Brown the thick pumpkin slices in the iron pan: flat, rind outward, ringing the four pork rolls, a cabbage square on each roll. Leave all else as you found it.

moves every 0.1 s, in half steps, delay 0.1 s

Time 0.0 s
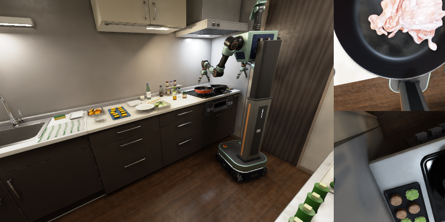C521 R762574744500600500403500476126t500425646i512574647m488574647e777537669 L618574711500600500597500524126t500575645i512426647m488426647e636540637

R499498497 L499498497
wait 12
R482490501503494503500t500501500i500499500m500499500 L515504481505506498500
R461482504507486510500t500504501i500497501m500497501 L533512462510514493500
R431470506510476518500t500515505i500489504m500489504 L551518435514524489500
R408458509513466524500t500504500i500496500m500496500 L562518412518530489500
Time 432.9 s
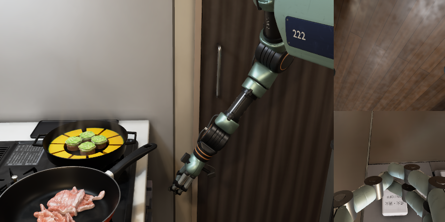C524 R500698536443582498503500400000t500496645i512506646m488504647e577585549 L608732373496599487589510544126t500575645i512426647m488426647e632600399

hold
hold
hold
hold
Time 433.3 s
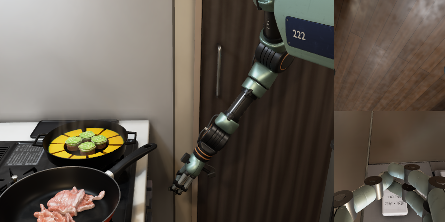C524 R500698536443582498503500400000t500496645i512506646m488504647e577585549 L608732373496599487589510544126t500575645i512426647m488426647e632600399

hold
hold
hold
hold
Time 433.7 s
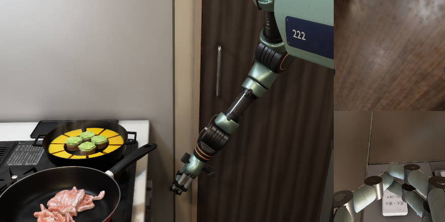C524 R500698536443582498503500400000t500496645i512506646m488504647e577585549 L608732373496599487589510544126t500575645i512426647m488426647e632600399

hold
hold
hold
hold
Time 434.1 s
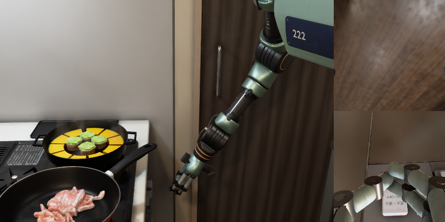C524 R500698536443582498503500400000t500496645i512506646m488504647e577585549 L608732373496599487589510544126t500575645i512426647m488426647e632600399

hold
hold
hold
hold
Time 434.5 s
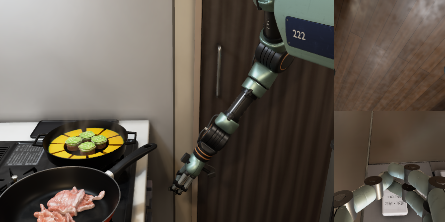C524 R500698536443582498503500400000t500496645i512506646m488504647e577585549 L608732373496599487589510544126t500575645i512426647m488426647e632600399

hold
hold
hold
hold
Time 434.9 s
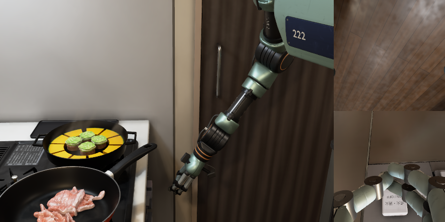C524 R500698536443582498503500400000t500496645i512506646m488504647e577585549 L608732373496599487589510544126t500575645i512426647m488426647e632600399

hold
hold
hold
hold
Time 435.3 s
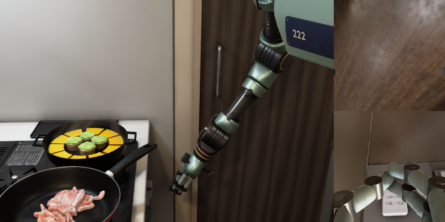C524 R500698536443582498503500400000t500496645i512506646m488504647e577585549 L608732373496599487589510544126t500575645i512426647m488426647e632600399

hold
hold
hold
hold
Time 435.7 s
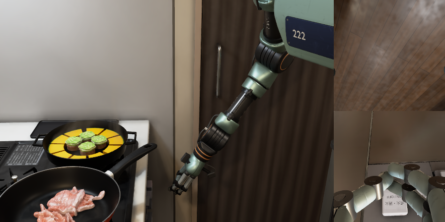C524 R500698536443582498503500400000t500496645i512506646m488504647e577585549 L608732373496599487589510544126t500575645i512426647m488426647e632600399

hold
hold
hold
hold
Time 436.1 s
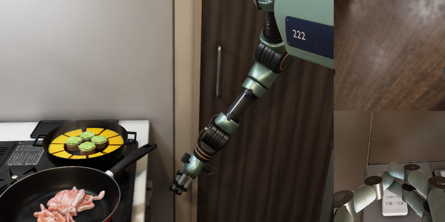C524 R500698536443582498503500400000t500496645i512506646m488504647e577585549 L608732373496599487589510544126t500575645i512426647m488426647e632600399

hold
hold
hold
hold
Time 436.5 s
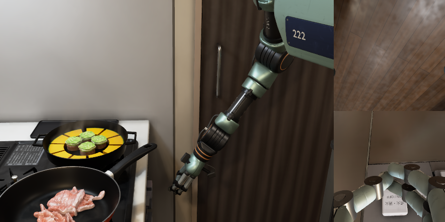C524 R500698536443582498503500400000t500496645i512506646m488504647e577585549 L608732373496599487589510544126t500575645i512426647m488426647e632600399

hold
hold
hold
hold
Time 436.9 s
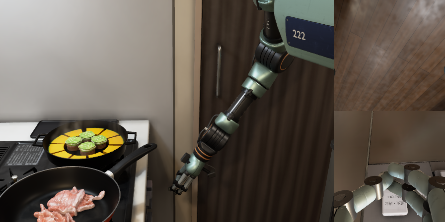C524 R500698536443582498503500400000t500496645i512506646m488504647e577585549 L608732373496599487589510544126t500575645i512426647m488426647e632600399

hold
hold
hold
hold
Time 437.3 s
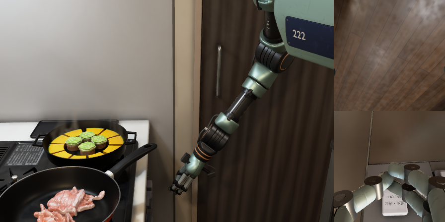C524 R500698536443582498503500400000t500496645i512506646m488504647e577585549 L608732373496599487589510544126t500575645i512426647m488426647e632600399

hold
hold
hold
hold
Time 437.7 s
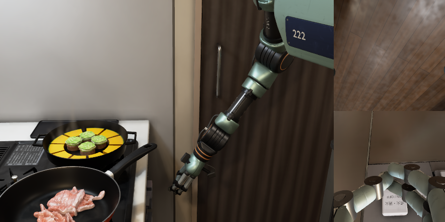C524 R500698536443582498503500400000t500496645i512506646m488504647e577585549 L608732373496599487589510544126t500575645i512426647m488426647e632600399

hold
hold
hold
hold
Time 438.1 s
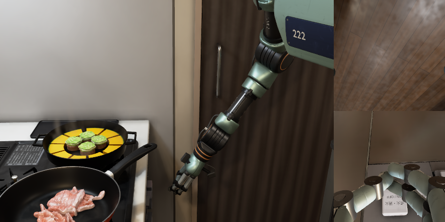C524 R500698536443582498503500400000t500496645i512506646m488504647e577585549 L608732373496599487589510544126t500575645i512426647m488426647e632600399

hold
hold
hold
hold
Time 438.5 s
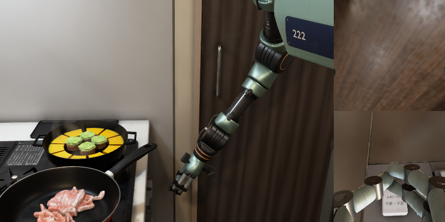C524 R500698536443582498503500400000t500496645i512506646m488504647e577585549 L608732373496599487589510544126t500575645i512426647m488426647e632600399

hold
hold
hold
hold
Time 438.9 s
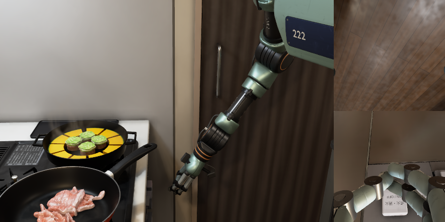C524 R500698536443582498503500400000t500496645i512506646m488504647e577585549 L608732373496599487589510544126t500575645i512426647m488426647e632600399

hold
hold
hold
hold
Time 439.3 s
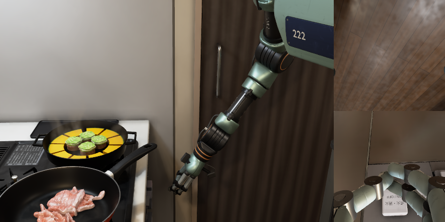C524 R500698536443582498503500400000t500496645i512506646m488504647e577585549 L608732373496599487589510544126t500575645i512426647m488426647e632600399

hold
hold
hold
hold
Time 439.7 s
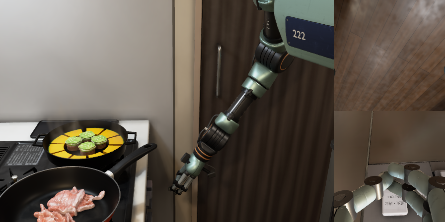C524 R500698536443582498503500400000t500496645i512506646m488504647e577585549 L608732373496599487589510544126t500575645i512426647m488426647e632600399

hold
hold
hold
hold
